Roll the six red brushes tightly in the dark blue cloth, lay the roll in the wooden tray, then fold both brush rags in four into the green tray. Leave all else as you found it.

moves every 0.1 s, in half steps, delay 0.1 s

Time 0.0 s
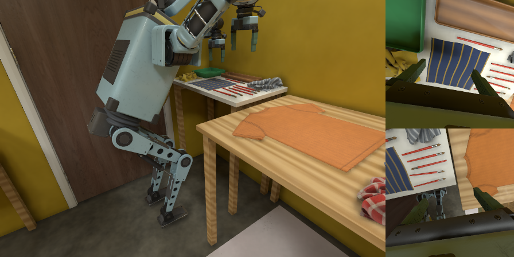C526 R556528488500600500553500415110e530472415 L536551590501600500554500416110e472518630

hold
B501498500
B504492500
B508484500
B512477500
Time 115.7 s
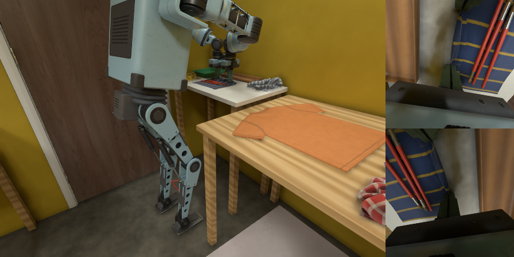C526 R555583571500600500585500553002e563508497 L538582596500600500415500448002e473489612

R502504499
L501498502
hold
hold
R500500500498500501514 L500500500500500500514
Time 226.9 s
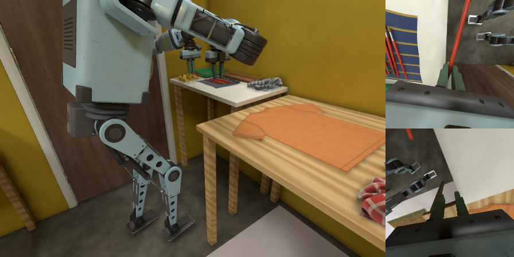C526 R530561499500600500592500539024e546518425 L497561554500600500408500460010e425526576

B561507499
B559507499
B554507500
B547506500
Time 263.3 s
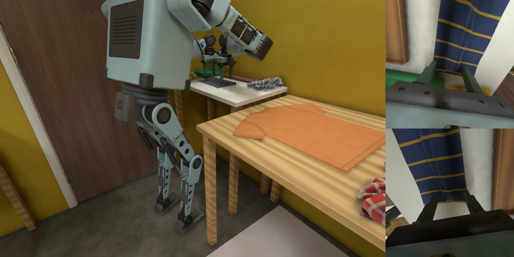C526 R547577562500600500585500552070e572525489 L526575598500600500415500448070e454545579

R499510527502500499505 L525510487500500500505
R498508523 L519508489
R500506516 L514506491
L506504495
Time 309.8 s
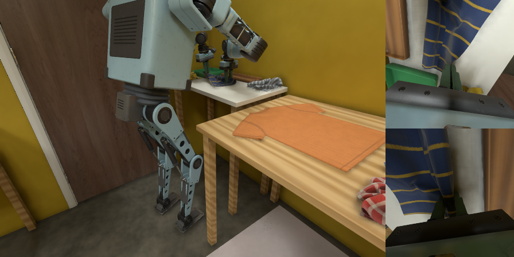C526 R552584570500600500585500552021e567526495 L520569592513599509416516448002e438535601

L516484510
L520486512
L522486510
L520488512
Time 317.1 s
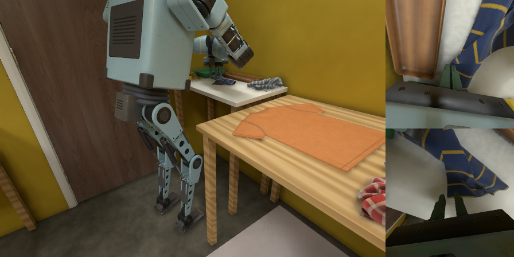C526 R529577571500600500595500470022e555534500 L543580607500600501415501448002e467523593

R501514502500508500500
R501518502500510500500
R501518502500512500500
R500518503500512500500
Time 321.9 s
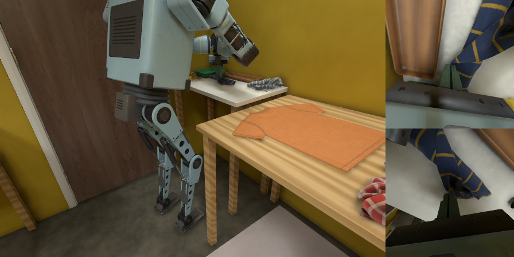C526 R536574569500600500599500485002e560532497 L543580607500600501415501448002e467523593

R520484496500478500500
R523486496500478500500
R524488498500478500500
R526490499500478500500e522480498
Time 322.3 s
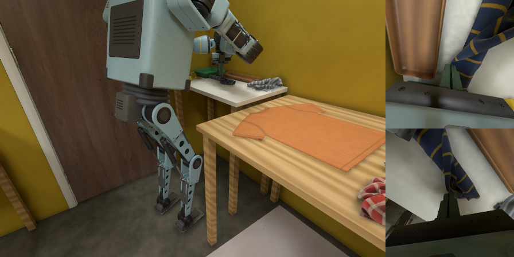C526 R541571568500600500600500502002e564529496 L543580607500600501415501448002e467523593

R526492499500478500500
R525492502500478500500
R525496502500478500500
R528500502500480500500
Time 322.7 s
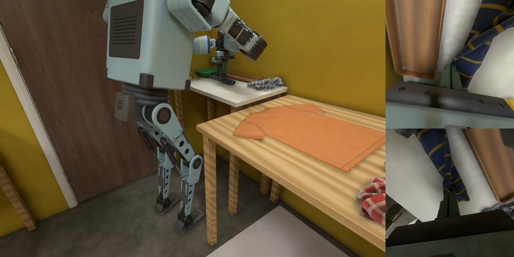C526 R547569568500600500598500519002e568525495 L543580606500600501415501448002e467524593

R525502502500482500500
R525504502500482500500
R525508502500482500500
R525510505500484500500
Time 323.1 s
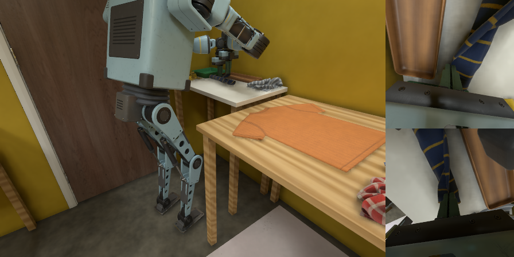C526 R553570569500600500595500533002e570523495 L543580607500600501415501448002e467524593

R522512505500486500500
R522514505500488500500
R521516503500490500500
R519516505500492500500
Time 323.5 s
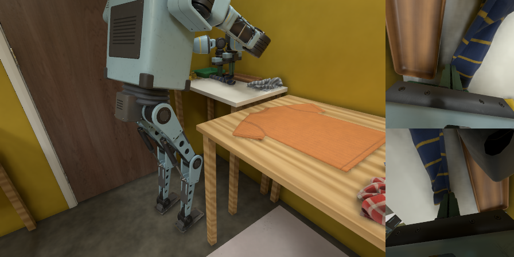C526 R558573569500600500591500542002e571522494 L543580607500600501415501448002e467524593

R518520503502492499500
R515522503502494499500
R511524501500496500500
R508522501
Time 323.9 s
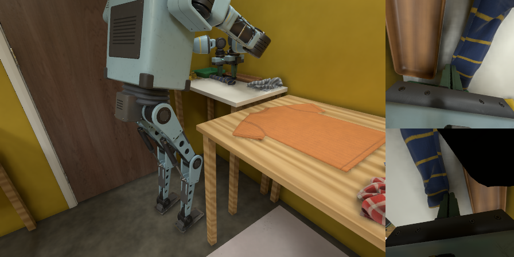C526 R562577570500600500588500547002e571522494 L543580607500600501415501448002e467524593

R507520502500498500500
R504514502
R503506500
hold
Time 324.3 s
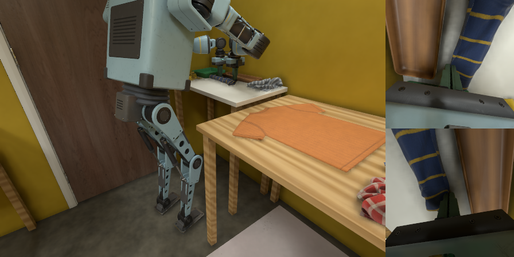C526 R563581570500600500588500548002e570523494 L543580607500600501415501448002e467524593

hold
R501502502
R504504502500498500500 L502502499
R506504500 L504504499
R508504501500498500500 L504504499
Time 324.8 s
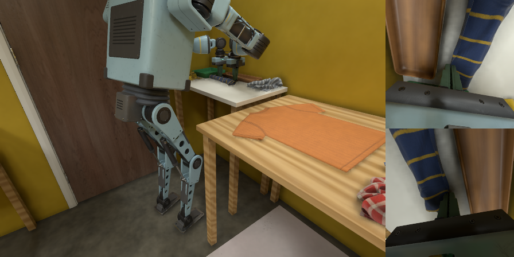C526 R563581570500600500587500548002e570523494 L543580606500600501415501448002e467524593

R511506501500498500500 L504504499
R511506501500498500500 L504504499
R508506501500498500500 L504504499
R508506501500498500500 L504504499
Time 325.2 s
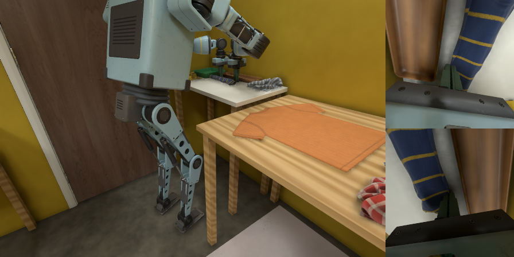C526 R565583570500600500587500550002e570523494 L544581606500600501415500448002e468523592

R508506501500498500500 L503504497
R506504500 L503502497
hold
hold
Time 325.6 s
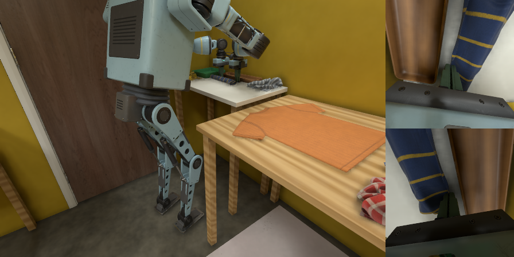C526 R567584570500600500586500551002e570523494 L545582606500600501415501448002e469523592

hold
R500500500500500500511
hold
hold
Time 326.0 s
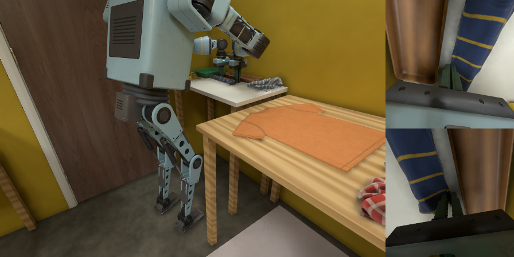C526 R567584571500600500586500551013e570523494 L545582606500600501415501448002e469523592

hold
hold
hold
R500494500
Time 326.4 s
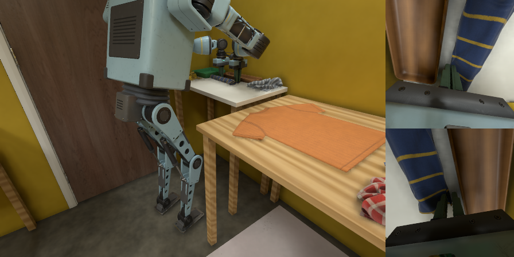C526 R567584571500600500586500551013e570523494 L545582606500600501415501448002e469523592

R500488500
R500480500
R499474498500500500509
R494474500
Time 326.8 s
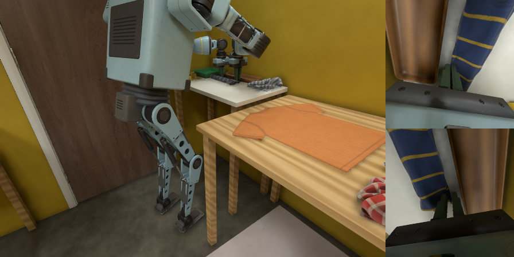C526 R567580571500600500586500551013e571523494 L545582606500600501415501448002e469523592

R487478500500500500518
R482482500500502500500
R477484501500504500514
R474486501
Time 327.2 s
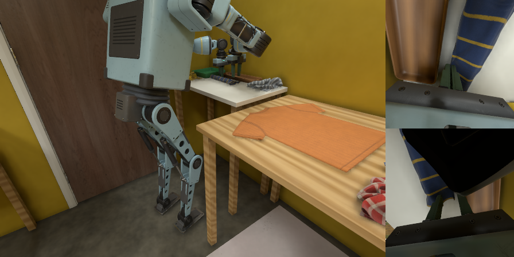C526 R563575571500600500587500549049e572521494 L545582606500600501415501448002e469523592

R473490499500502500508
R473496499500504500500
R473502499498504501506
R474508501
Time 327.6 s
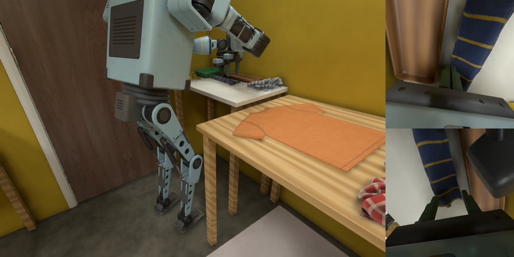C526 R557574571500600500588500547063e570522495 L545582606500600501415501448002e469523592

R476512499500500500504
R479516500
R484520500500502500500
R493520501
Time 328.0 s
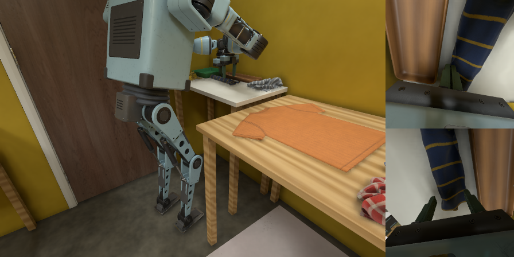C526 R553577571500600500588500547067e569524496 L545582606500600501415501448002e469523592

R498516501
R500508500
hold
hold
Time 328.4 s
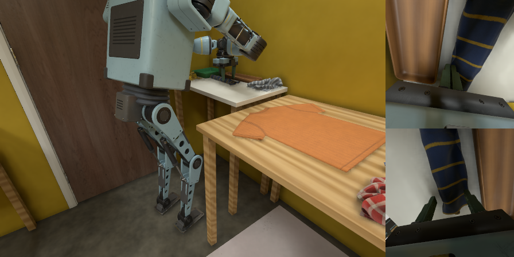C526 R552580571500600500589500547067e568526496 L545582606500600501415501448002e469523592

hold
R500502500
R500506500
R500512500
R500514500
R500514500
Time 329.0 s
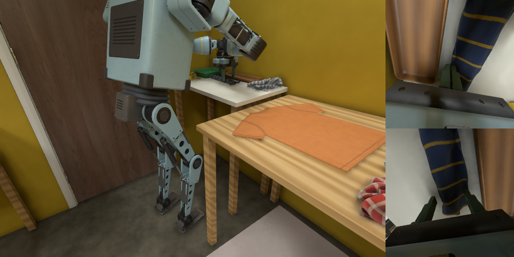C526 R552581571500600500589500547067e567526495 L545582606500600501415501448002e469523592

R500514500
R500512500
R500508500
R500504500
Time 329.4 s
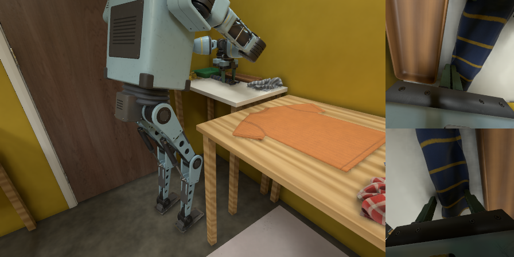C526 R552584571500600500589500547067e567527495 L545582606500600501415501448002e469523592

R500502500
hold
hold
R500500500500500500497
hold
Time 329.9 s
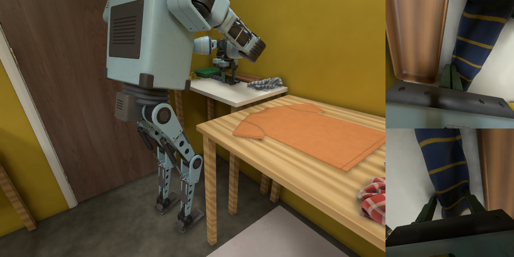C526 R552584571500600500588500547067e567527495 L545582606500600501415501448002e469523592

R500500500500500500497
hold
R500500500500500500497
hold
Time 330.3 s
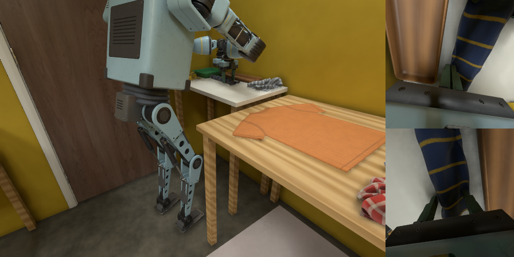C526 R552584571500600500588500547061e567527495 L545582606500600501415501448002e469523592

R500500500500500500497
hold
R500500500500500500497
hold
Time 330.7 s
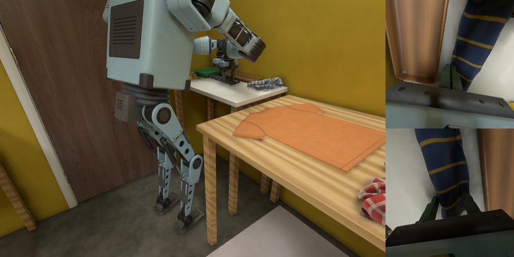C526 R552584571500600500588500547055e567527495 L545582606500600501415501448002e469523592

R500500500500500500497
hold
R500500500500500500497
hold
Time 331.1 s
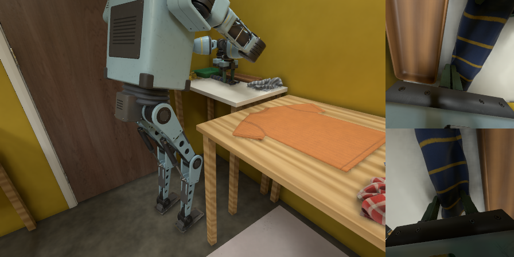C526 R552584571500600500588500547049e567527495 L545582606500600501415501448002e469523592

hold
hold
R500500500500500500497
R500500500500500500496
hold
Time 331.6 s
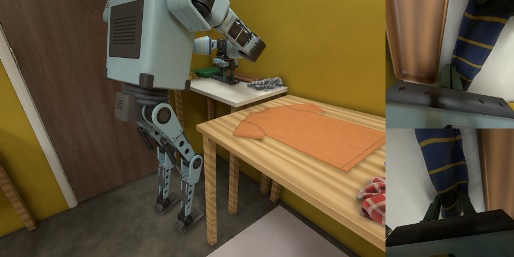C526 R552584571500600500588500547043e567527495 L545582606500600501415501448002e469523592

hold
R500500500500500500497
R500500500500500500509
hold
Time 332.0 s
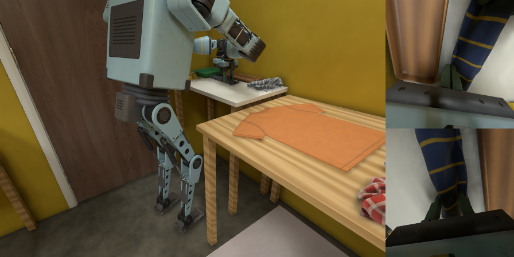C526 R552584571500600500588500547039e567527495 L545582606500600501415501448002e469523592

hold
R500500500500500500497
hold
hold
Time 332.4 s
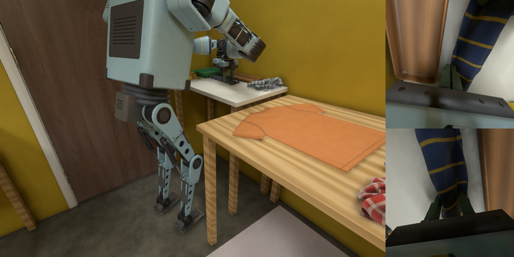C526 R552584571500600500588500547036e567527495 L545582606500600501415501448002e469523592

hold
R500500500500500500497
hold
hold
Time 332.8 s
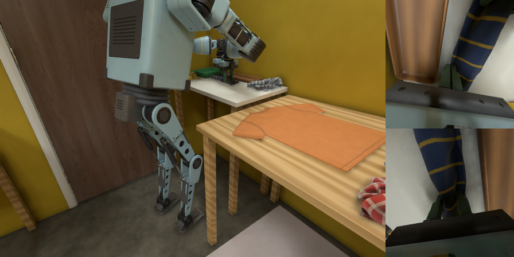C526 R552584571500600500588500547033e567527495 L545582606500600501415501448002e469523592

hold
R500500500500500500497
R500500500500500500509
hold
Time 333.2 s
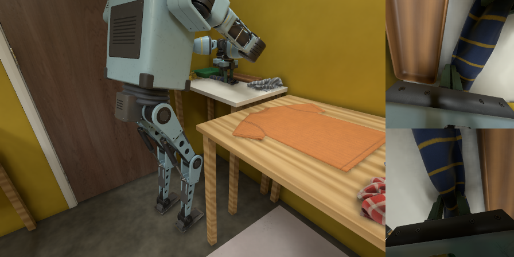C526 R552584571500600500588500547031e567527495 L545582606500600501415501448002e469523592

R500500500500500500497
hold
hold
R500500500500500500497
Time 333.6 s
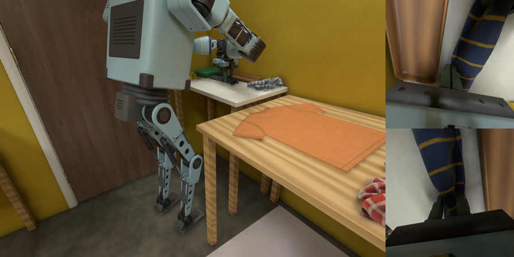C526 R552584571500600500588500547029e567527495 L545582606500600501415501448002e469523592

hold
hold
hold
R500502500500500500497
R500502500500500500496
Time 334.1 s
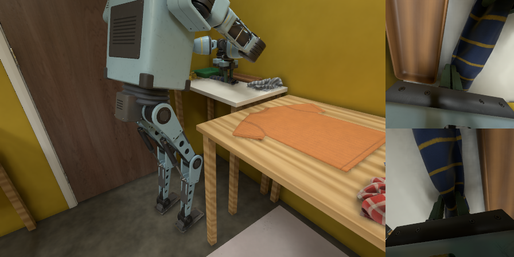C526 R552584571500600500588500547026e567527495 L545582606500600501415501448002e469523592

hold
hold
hold
hold
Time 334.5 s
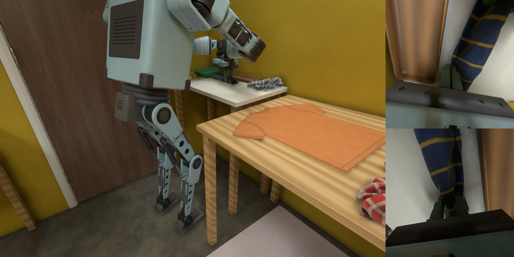C526 R552584571500600500588500547024e567527495 L545582606500600501415501448002e469523592

hold
hold
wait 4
L500500500498500501511
hold
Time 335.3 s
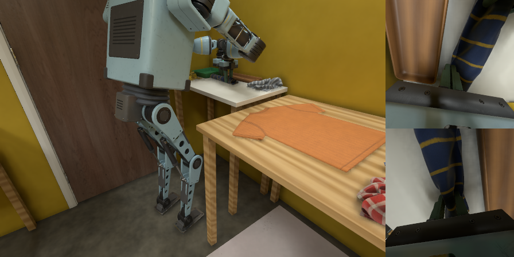C526 R552584571500600500588500547024e567527495 L545582606500600500415500448002e469523592

hold
hold
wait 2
L501494502
L501486502
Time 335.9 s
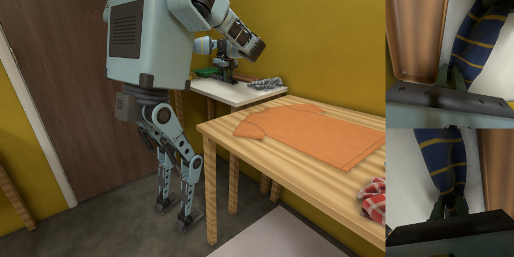C526 R552584571500600500588500547024e567527495 L545582606500600500415500448013e469523591

L500478500
L499476498500500500507
L496474498
L492474494500502500515
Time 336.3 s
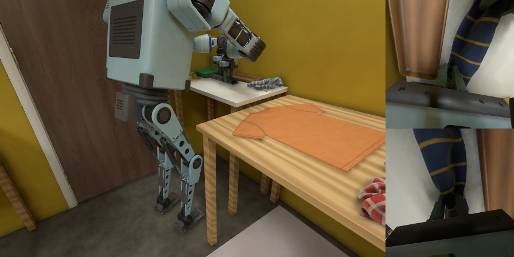C526 R552584571500600500588500547024e567527495 L545578606500600500415500448019e469522593

L489476491
L487482487500504500512
L484488484500506500500
L482494481500506500508
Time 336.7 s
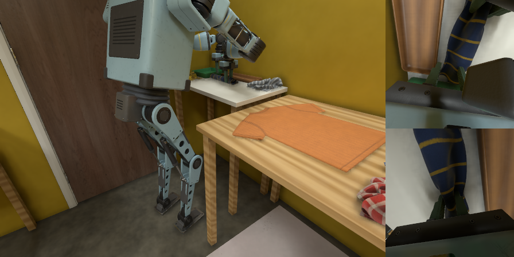C526 R552584571500600500588500547024e567527495 L543572604500600500414500449045e466523595

L480502483
L482510484500504500500
L485518489
L492522491498502501500
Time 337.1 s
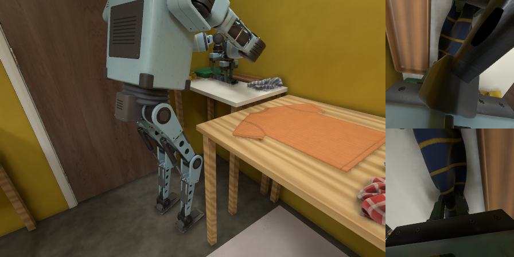C526 R552584571500600500588500547024e567527495 L539573600500600500412501452053e462526596

L497522497
L500516500
L500508500
hold
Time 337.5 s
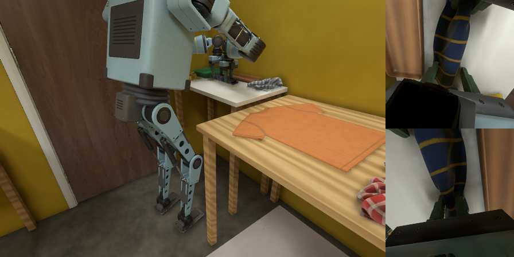C526 R552584571500600500588500547024e567527495 L538577599500600500412500453053e461528595

hold
L500504500
L500506500
L500510500
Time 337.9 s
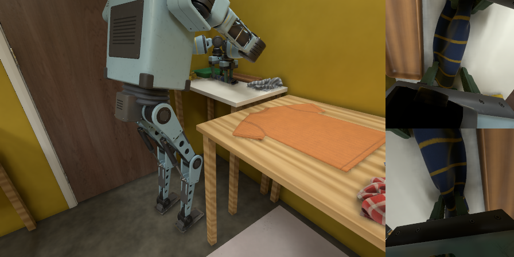C526 R552584571500600500588500547024e567527495 L538577599500600500412500453053e461528595

L500510500
L500512500
L500512500
L500514500
